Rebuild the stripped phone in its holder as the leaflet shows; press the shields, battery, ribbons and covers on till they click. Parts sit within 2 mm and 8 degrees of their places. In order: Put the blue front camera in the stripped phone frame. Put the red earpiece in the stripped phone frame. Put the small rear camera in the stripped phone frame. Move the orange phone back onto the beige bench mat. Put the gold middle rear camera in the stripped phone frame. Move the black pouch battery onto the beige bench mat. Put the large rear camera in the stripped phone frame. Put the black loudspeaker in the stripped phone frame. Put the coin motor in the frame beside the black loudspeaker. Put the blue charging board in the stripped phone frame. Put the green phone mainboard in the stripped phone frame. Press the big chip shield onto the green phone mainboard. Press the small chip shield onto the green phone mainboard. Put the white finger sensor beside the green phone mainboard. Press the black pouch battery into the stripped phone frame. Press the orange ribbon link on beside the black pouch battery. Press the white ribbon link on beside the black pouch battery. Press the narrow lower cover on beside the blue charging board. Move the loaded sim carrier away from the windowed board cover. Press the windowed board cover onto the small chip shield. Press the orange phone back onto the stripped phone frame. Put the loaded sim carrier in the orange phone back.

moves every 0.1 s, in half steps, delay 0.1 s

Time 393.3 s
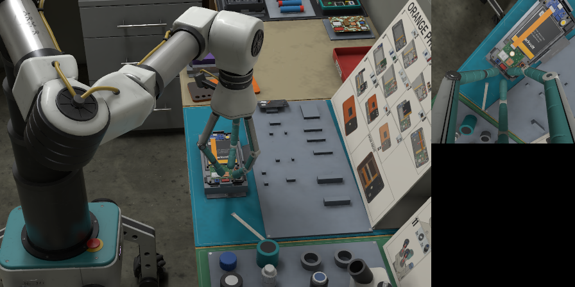C538 R510726516496600500593504537017t500485700i513508699m488508699e450646450

R537540389501458493500
R525552429500470494500
R513550464500482497500
R503534487
hold
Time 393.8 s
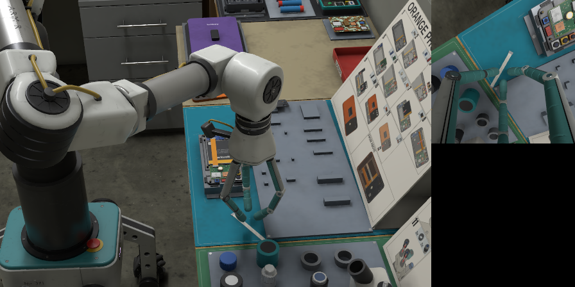C538 R518734495500600500579500561017t500485700i513508699m487508699e444641445

hold
hold
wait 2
R500500503
R500502503
R500506503
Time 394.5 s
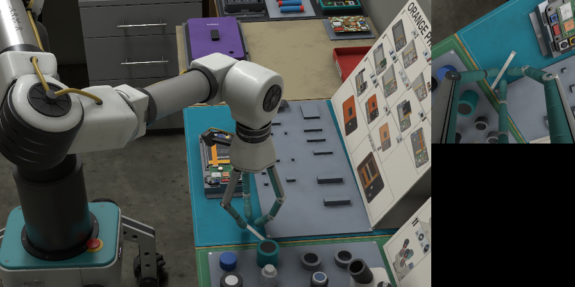C538 R519736494500600500578500562017t500485700i513508699m487508699e444642446

R499506502
R499506502
R499506502
R499508502
R499508502
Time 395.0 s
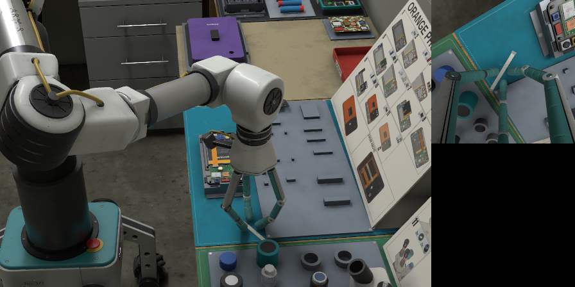C538 R519738494500600500578500562017t500485700i513508699m487508699e444642446

R499508502
R499498502
hold
hold
hold
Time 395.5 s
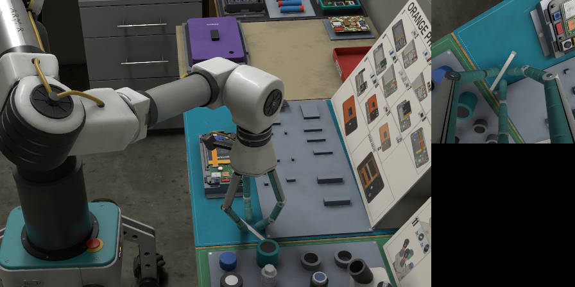C538 R519739494500600500578500562017t500485699i513508699m488507699e444643446

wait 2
Rt500504500i497498500m503498500
Rt500505500i496498500m504498500
Rt500505500i496498500m504498500
Rt500505500i496498500m504498500
Rt500505500i496498500m504498500
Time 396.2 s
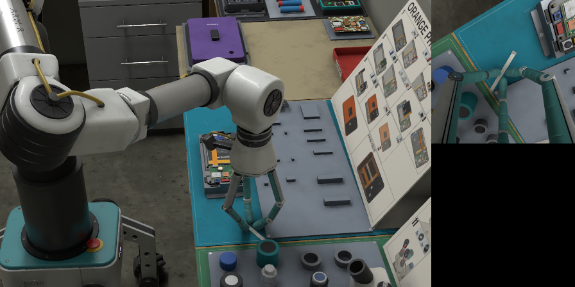C538 R519738494500600500578500562008t500489700i509505699m491505699e444643446

Rt500505500i496497500m504498500
R497500503t500506500i496497500m504498500
Ri496497500m504497500
Rt500506498i494496498m506496498
R499500502t500510496i489493495m511493495
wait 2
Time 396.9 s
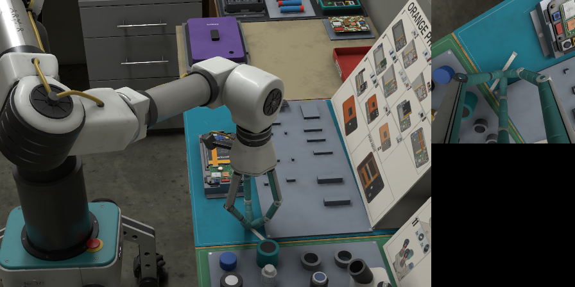C538 R519738494500600500578500562000t500495700i505504700m496504700e444643446

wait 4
R499498502
R499496502
R499492502
R497488503
R496472505
R495454512
R491436538498508499500
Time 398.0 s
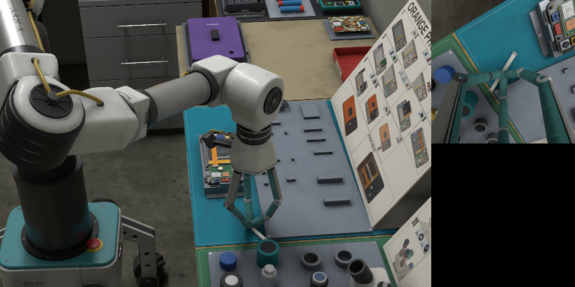C538 R519737495500600500578500562000t500495700i505504700m496504700e444642446

R482430569500520500500
R473446608500534500500
R467466636500548500500
R463484653499556502500
R462492657499560502500
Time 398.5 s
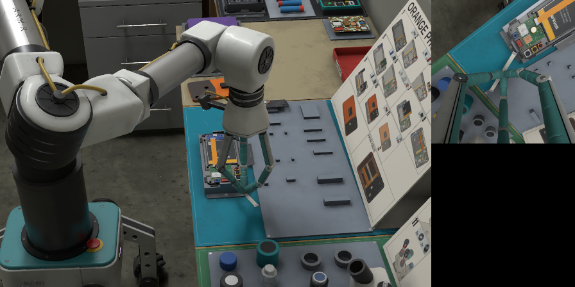C538 R515726509501600500587499549000t500495700i505504700m496504700e448644448

R463498653500556500500
R465502639500550500500e552566569
R474516604500536500500
R481526568500524500500
R490524533
